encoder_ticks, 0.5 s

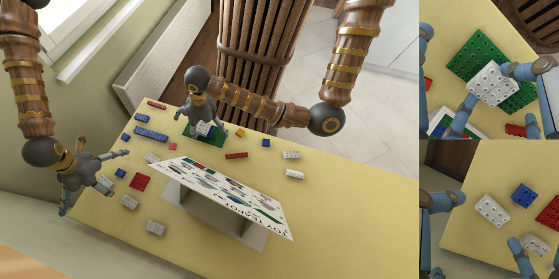R joints 45 81 -119 75 88 -60 -41, 744 -375 748, 0 0 -100, 30 95 0, 105, tips 0 -62 179, 145 0 158, 0 63 178, -146 0 157. L joints 24 38 -100 114 37 -102 88, 380 -105 745, 0 -2 -100, -100 1 0, 56, tips 0 37 177, 116 0 177, -1 -39 178, -119 0 176. Torso joints 352. Base. Camera 785 94 1493, -43 -16 -89, -35 94 0
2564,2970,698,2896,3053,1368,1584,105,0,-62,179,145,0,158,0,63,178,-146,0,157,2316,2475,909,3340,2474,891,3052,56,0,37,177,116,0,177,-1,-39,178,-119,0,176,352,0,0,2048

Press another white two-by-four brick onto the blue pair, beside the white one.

2555,2944,695,2868,3040,1378,1577,82,0,-50,179,145,0,157,0,50,179,-146,0,158,2314,2474,909,3339,2470,891,3054,56,0,38,177,116,0,177,-1,-40,178,-119,0,176,353,0,0,2048
